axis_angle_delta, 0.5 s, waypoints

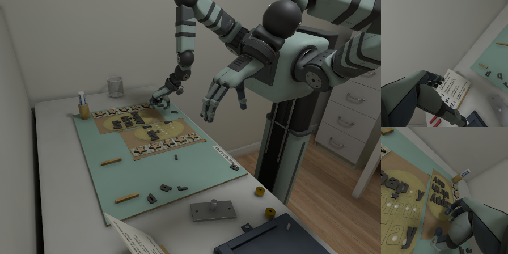R 420 -278 67, 0 -1 -100, 85 -53 1, 22, tips 13 15 90, 13 63 92, 5 37 62, -8 34 55. L 504 295 347, 0 0 -100, -100 0 0, 81, tips 13 10 103, 18 -89 104, 3 -89 105, -11 -90 102. Base. Camera 807 680 584, -43 -75 -50, -88 47 5

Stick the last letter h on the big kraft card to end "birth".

right position: 0.1 -1.6 -0.5; rotation: 0.02 0.02 1.00 11.7; gripper: 1.0; thumb: 0.1 0.6 -0.1; index: 0.1 -0.7 -0.3; middle: 0.0 0.0 -0.1; ring: 0.0 0.0 0.0
left position: 0.1 0.2 -0.1; rotation: 0.51 0.82 0.26 0.1
base: 0.0 0.0 0.0
